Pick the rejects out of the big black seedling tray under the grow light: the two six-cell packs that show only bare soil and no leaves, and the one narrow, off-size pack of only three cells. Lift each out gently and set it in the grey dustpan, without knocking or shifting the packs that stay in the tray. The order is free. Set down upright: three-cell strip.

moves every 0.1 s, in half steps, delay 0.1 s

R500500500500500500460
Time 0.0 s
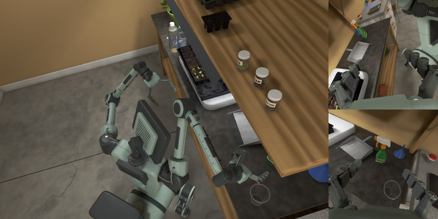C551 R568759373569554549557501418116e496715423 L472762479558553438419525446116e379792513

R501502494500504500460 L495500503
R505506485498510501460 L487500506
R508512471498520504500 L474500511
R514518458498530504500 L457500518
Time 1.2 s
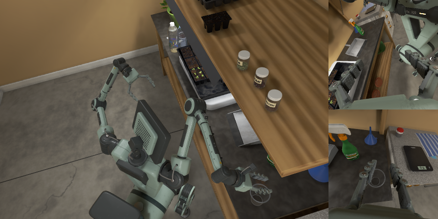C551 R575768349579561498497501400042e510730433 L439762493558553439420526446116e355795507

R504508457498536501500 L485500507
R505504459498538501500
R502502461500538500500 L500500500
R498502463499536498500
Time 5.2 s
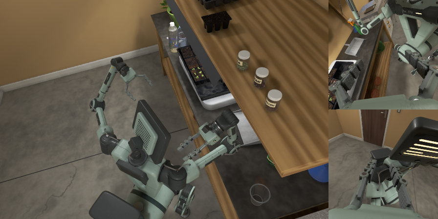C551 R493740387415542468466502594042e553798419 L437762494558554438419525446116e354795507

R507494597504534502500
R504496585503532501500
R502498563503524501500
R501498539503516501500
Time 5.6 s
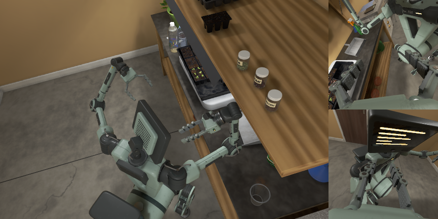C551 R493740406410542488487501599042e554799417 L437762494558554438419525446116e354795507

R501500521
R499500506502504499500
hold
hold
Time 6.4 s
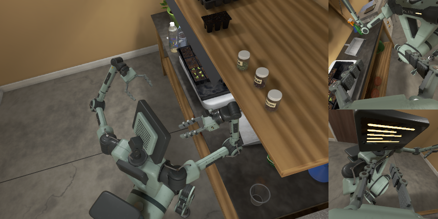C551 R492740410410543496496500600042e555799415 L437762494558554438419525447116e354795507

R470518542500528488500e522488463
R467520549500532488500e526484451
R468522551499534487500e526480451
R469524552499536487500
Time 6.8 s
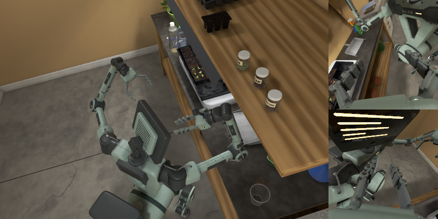C551 R485745420416552516518500598042e560795406 L437762494558554438419525447116e354795507

R468524555497536488500
R470524557495536489500
R472524557495536489500
R475524558496536490500
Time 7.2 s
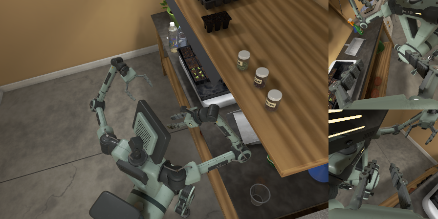C551 R478750433428560534544501590042e562788404 L437762494558554438419525447116e354795507

R476524560496536490500
R479526560495536492500
R482526561495536492500
R485526563494538494500
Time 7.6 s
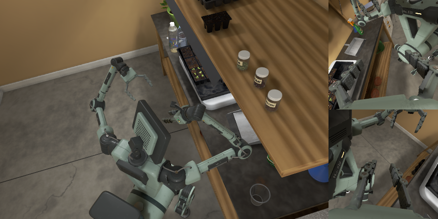C551 R473756446444567549566500575042e561780405 L437762494558554438419525447116e354795507

R489526566494538494500
R496528569495536496500
R501528570495536496500
R511530574496536498500
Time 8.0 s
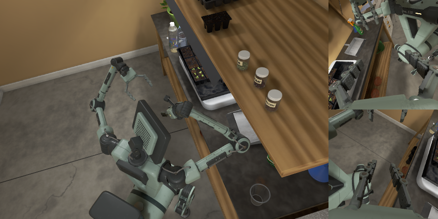C551 R472763461462572558584500555042e558774410 L437762494558554438419525447116e354795507

R520530577499536498500
R534532580500536500500
R548532581503536501500
R565532577508530502500
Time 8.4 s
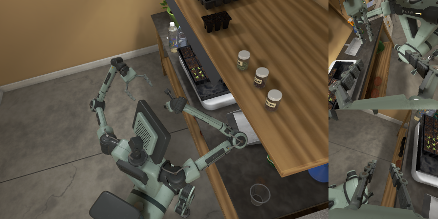C551 R478770478479572566595500531042e557774413 L437762494558554438419525447116e354795507

R578530572511524503500
R586526566511520503500
R587526564513516501500
R585528565513514501500
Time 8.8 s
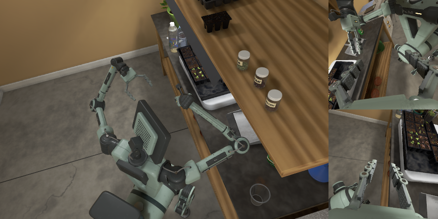C551 R496776493488567574599500516042e560783407 L437762494558554438419525446116e354795507

R582530567510510501500
R577530570507504500500
R571530571506500501500
R554530568502492499500
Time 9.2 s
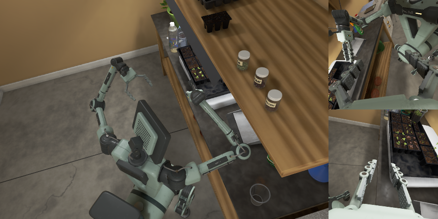C551 R512782509490563577599500513042e561791404 L437762494558554438419525446116e354795507

R537528559497484499500
R518520543494482499500
R505514527496486498500
R499506513499492498500
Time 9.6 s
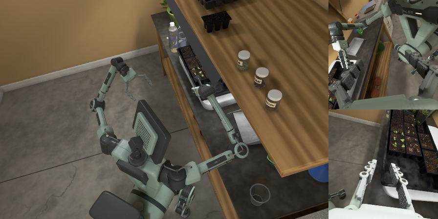C551 R517787518482565573597500525042e559793409 L437762494558554438419525447116e354795507

hold
hold
hold
Re507476489
R501500502e512454478
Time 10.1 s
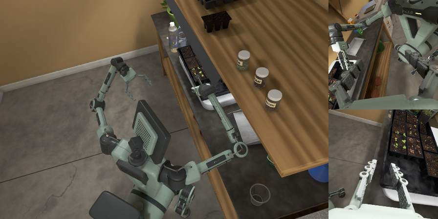C551 R517788519481566573597500526042e560791408 L437762494558554438419525447116e354795507

Re513446475
Re508446476
Re507446477
Re503444479
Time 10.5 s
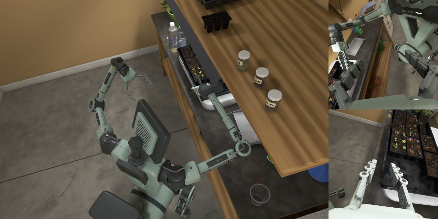C551 R517788519481566573597499525042e562779403 L437762494558554438419525447116e354795507

R499498498e502446477
Re499458487
hold
hold
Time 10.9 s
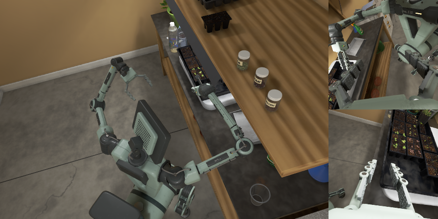C551 R517787519481565573597500525042e562771399 L437762494558554438419525447116e354795507

hold
R500500500
hold
R503504501
R506510501
R507516500
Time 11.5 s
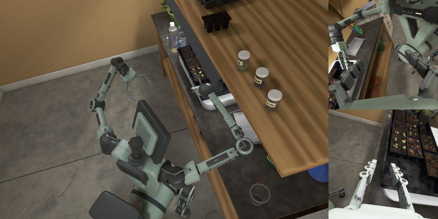C551 R517788519481565573597500526042e562772399 L437762494558554438419525447116e354795507

R507520500498502501500
R504520500
R503520501
R500520500
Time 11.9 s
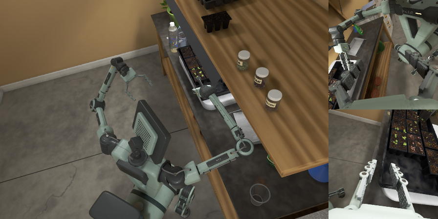C551 R518792519481566573597500525042e563773399 L437762494558554438419525447116e354795507

R500518500
R500516500
R500516500
R500512500
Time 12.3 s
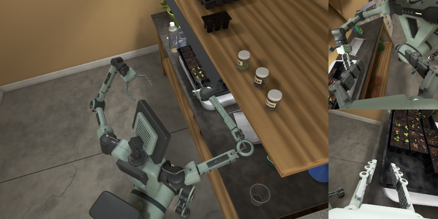C551 R518796519481566573597500525042e563775398 L437762494558554438419525447116e354795507

hold
hold
R498500501500500500460
R500500500500500500460
R500500500500500500460
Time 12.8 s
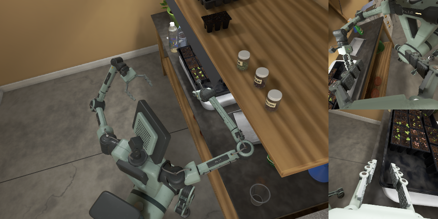C551 R518797519481566573597500525042e563775398 L437762494558554438419525447116e354795507

R500500500500500500460
hold
hold
hold
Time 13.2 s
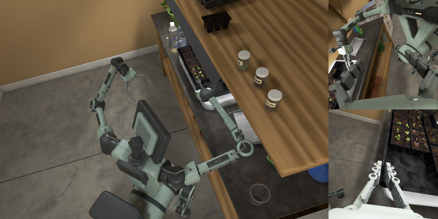C551 R518797519481566573597500525011e563775398 L437762494558554438419525447116e354795507

hold
hold
R500500496
R497500492
R497500488
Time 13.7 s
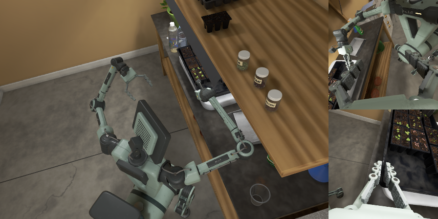C551 R518797519482566573597499525011e563775398 L437762494558554438419525447116e354795507

R498500485
R499500487
R498500489
R500500493
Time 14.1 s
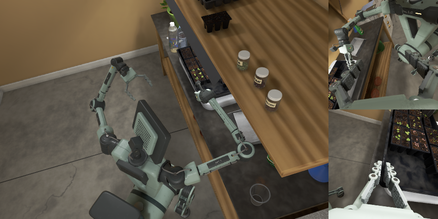C551 R518797516482566573597499525011e564776396 L437762494558553438419525447116e354795507

R500500496
hold
hold
R497500488
R495500477
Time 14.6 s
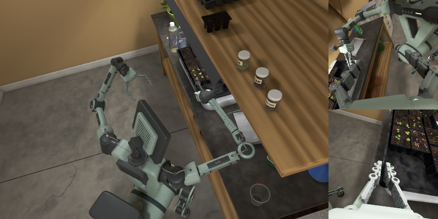C551 R518797516482566573597499525011e564776395 L437762494558553438419525447116e354795507

R494500468
R494500464
R492500460
R490500461
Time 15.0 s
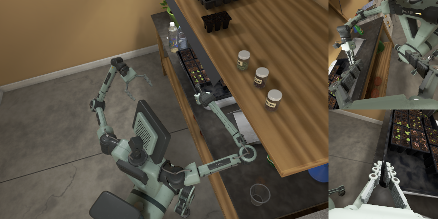C551 R516797509482566573597499525011e566776389 L437762494558553438419525447116e354795507

R491500463e504492469
R493500462e505494464
R492500460
R490500461
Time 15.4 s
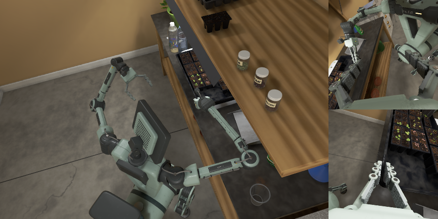C551 R515797500482566573597499525011e567775382 L437762494558553438419525447116e354795507

R491500463
R491500463
R493500467
R494500475499500503518
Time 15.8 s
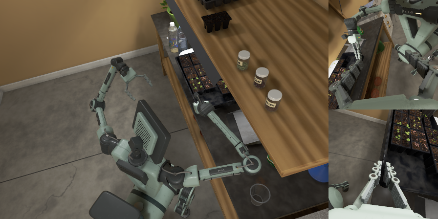C551 R513797492482566573597499525011e567776376 L437762494558553438419525447116e354795507

R497500488
hold
hold
R500498500
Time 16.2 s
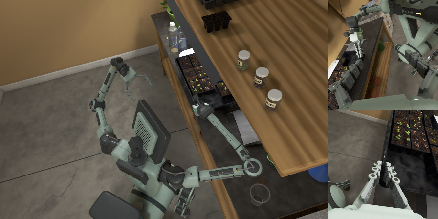C551 R512797490481566573597500525022e567776375 L437762494558554438419525447116e354795507

hold
hold
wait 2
R500496500 L500496500e497492499
R500484500e499482498 L500482500e496480498
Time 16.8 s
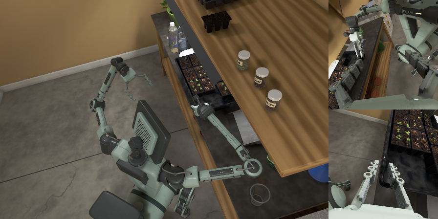C551 R512797490481566573597500525029e567776375 L437762494558554438419525447116e354795507

R500466500e499466498 L500466500e499466498
R500452500e500456500 L500454500e501456502
R500452500e500458500 L500454500e504458502
R500460500e500464500 L500460500e503464501
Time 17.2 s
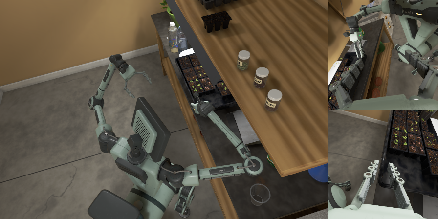C551 R512789490481566573597500525029e567767375 L437754494558554438419525447116e354786507

R500462500e500464500 L500462500e500464500
R500468500e500466500 L500466500e499466498
R500480500e501470497 L500478500e492472495
hold
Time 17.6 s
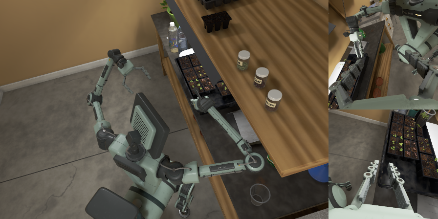C551 R512781490481566573597500525029e567760375 L437746494558553438419525447116e354778507

L500502500
hold
hold
hold
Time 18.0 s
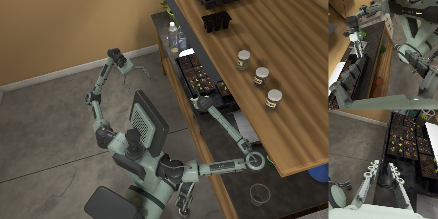C551 R512781490481566573597500525029e567760374 L437746494558554438419525446116e354778506

R501500509500500500484
R498500520
R497502537500502500500
R495502555
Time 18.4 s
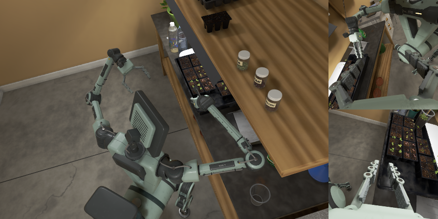C551 R512781493481566573597500525028e567759379 L437746494558554438419525447116e354778507

R493504575500502500500
R493506587502504499500
R493506594
R493504599e477496583
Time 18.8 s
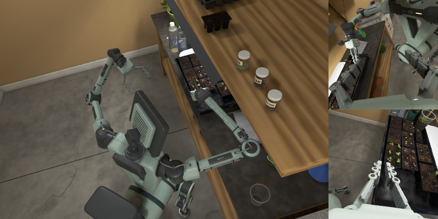C551 R510782510483566573597500523013e564759396 L437746494558554438419525447116e354778507

R495506598503502501500e471494582
R495506598
R497508596
R499510597
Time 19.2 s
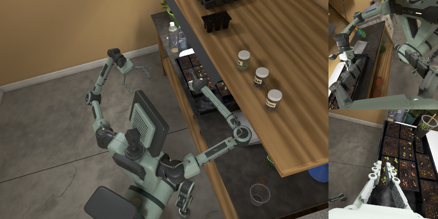C551 R509784532483566573597500522013e556759414 L437746494558554438419525447116e353778506

R500512594501500497500
R498512591499500498500
R499512578
R502512563500500500500
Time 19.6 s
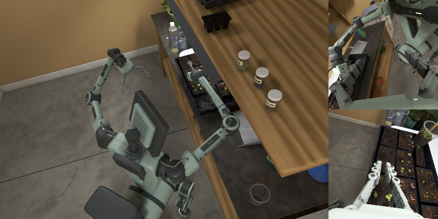C551 R508786552483567572597500523013e545760430 L437746494558554438419525447116e354778506

R503506543
R500502526502498499500
R500500512
hold
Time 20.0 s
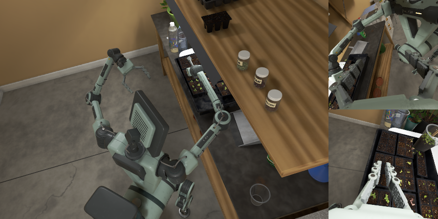C551 R508788560482567572597500524013e540761435 L437746494558554438419525447116e353778506

hold
hold
R501508502500502500500
R500514504
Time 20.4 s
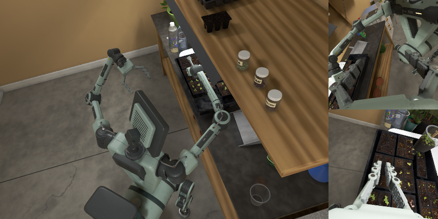C551 R508788560483567572597500523013e541761435 L437746494558554438419525447116e353778506

R500520504
R499522503
R500520500
R500514500
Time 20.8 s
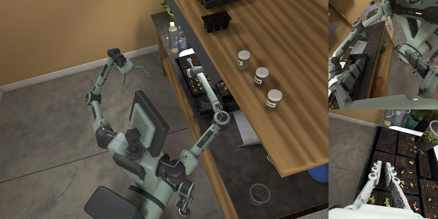C551 R508793561483567572597500523013e540764435 L437746494558554438419525447116e353778506

hold
R500502500
R500502500500502500487
hold
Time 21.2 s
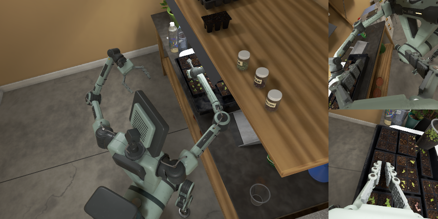C551 R508793561483567573597500523013e541764435 L437746494558554438419525447116e353778506

hold
hold
hold
hold
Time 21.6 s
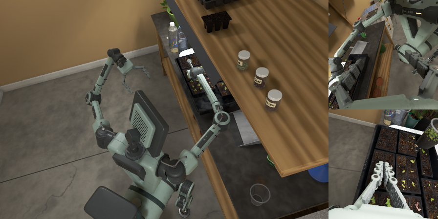C551 R508794561483567573597500522002e541764435 L437746494558554438419525447116e353778506

hold
R500494500
R500486500
R500474500503500501500
R501468497506500501500
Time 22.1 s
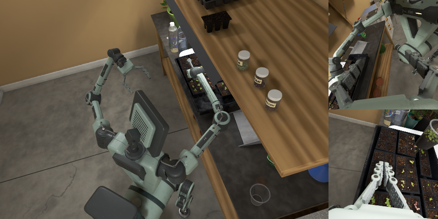C551 R508791561483566573597500522002e541763435 L437746494558554438419525447116e353778506

R502460496510500501500
R502456496514500503500
R500454496517498504500
R501456494517498504500
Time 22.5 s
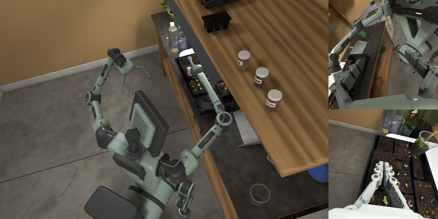C551 R508782560482559579597500523002e544761432 L437746494558553438419525447116e353778506

R501464494514500503500
R501476497509500504500e510494486
R500488500506500501500
hold
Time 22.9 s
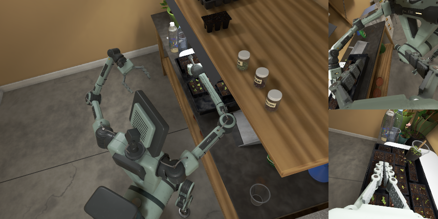C551 R509776559481552583597500523002e546761429 L437746494558553438419525447116e353778506

hold
hold
R500498496503506501500
R499494491507512500500
R497488483510520501500
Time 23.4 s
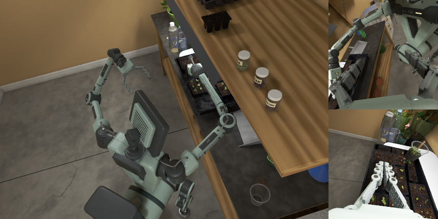C551 R509776559483551584598500520002e547760428 L437746494558554438419525447116e353778506

R498482478511528503500
R500476469504532502500
R509472461496534500500
R517474452488534500500
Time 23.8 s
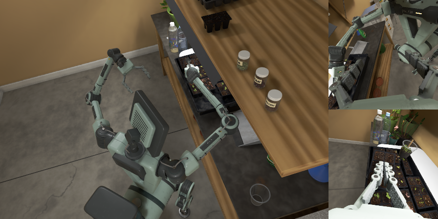C551 R509772553501547588600500498002e549756425 L437746494558553438419525447116e353778506

R523484443485532502500e501464487
R530494434483532503500e504462481
R535502424482532504500
R541506415484532505500
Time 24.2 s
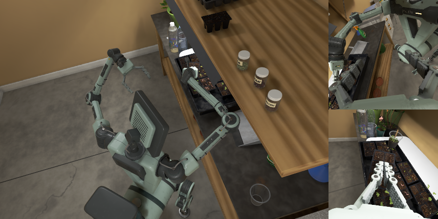C551 R514769540522555580597500474002e550749421 L437746494558554438419525447116e354778507

R544510409489532505500
R548514406492532503500
R550518407494530501500
R551520409498530501500
